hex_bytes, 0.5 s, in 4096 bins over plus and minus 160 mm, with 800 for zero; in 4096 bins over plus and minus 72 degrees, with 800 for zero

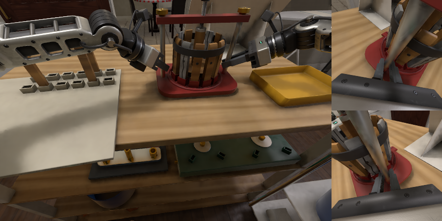R 210 220 465, -78 53 32, 37 0 93, 15. L -9 220 442, 57 64 51, 67 0 -75, 15. Base. Head 5 44. Camera 281, 0 70 72, 100 0 0

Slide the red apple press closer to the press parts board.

85A6F7848800800800FFA7BB878773800800800FFF8077FF7FF800800
